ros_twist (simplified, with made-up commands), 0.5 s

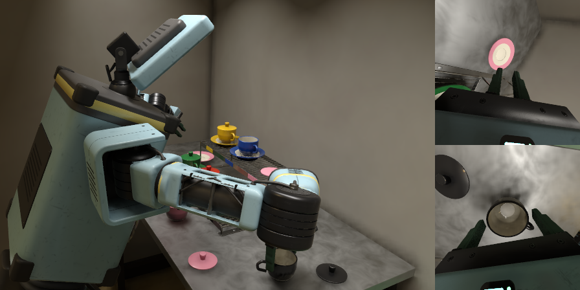R 420 -315 62, 0 -1 -100, -95 -32 0, 100. L 501 531 167, 64 26 -72, 67 27 69, 23. Base. Camera -167 -974 666, 47 82 -32, 87 -49 3

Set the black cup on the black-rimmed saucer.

right_twist: {linear: {x: 0.000, y: 0.000, z: -0.030}, angular: {x: 0.00, y: 0.01, z: 0.00}}
right_gripper: {position: 0.070}
left_twist: {linear: {x: -0.002, y: 0.000, z: 0.000}, angular: {x: 0.00, y: 0.00, z: 0.00}}
left_gripper: {position: 0.023}
cmd_vel: {linear: {x: 0.000, y: 0.000}, angular: {z: 0.000}}
